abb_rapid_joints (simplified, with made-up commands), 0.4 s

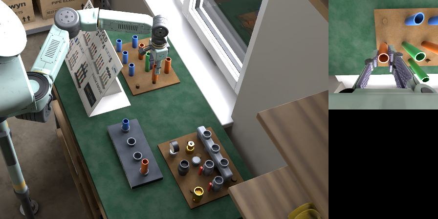R joints -58 103 94 84 76 88 156, 779 161 855, -1 0 -100, 2 100 0, 24. Torso joints 612. Base. Camera 121 -1113 2431, 30 53 -79, 91 -40 8
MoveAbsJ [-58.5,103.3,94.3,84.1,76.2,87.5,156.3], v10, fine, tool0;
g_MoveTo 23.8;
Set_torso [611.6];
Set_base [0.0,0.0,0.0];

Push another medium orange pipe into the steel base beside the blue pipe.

MoveAbsJ [-55.4,106.0,92.5,90.9,71.1,91.8,146.3], v300, fine, tool0;
g_MoveTo 1.4;
Set_base [-0.2,0.2,0.0];
